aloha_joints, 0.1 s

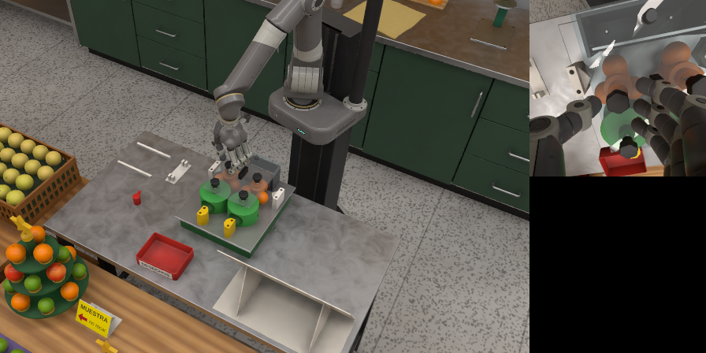R joints -41 12 -45 133 1 45 -116, 432 -8 211, 1 0 -100, -2 100 0, 41, tips 0 -33 176, 30 31 178, 0 31 178, -30 31 178. Torso joints 810. Base. Camera 1385 1008 1572, -52 -46 -72, -69 72 4
[-0.710, 0.203, -0.777, 2.327, 0.021, 0.786, -2.030, 0.27, 0.000, -0.033, 0.176, 0.030, 0.031, 0.178, 0.000, 0.031, 0.178, -0.030, 0.031, 0.178, 0.810, 0.000, 0.000, 0.000]

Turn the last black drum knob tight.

[-0.699, 0.220, -0.768, 2.331, 0.047, 0.769, -2.041, 0.17, 0.000, -0.023, 0.176, 0.030, 0.021, 0.178, 0.000, 0.026, 0.178, -0.030, 0.021, 0.178, 0.810, 0.000, 0.000, 0.000]
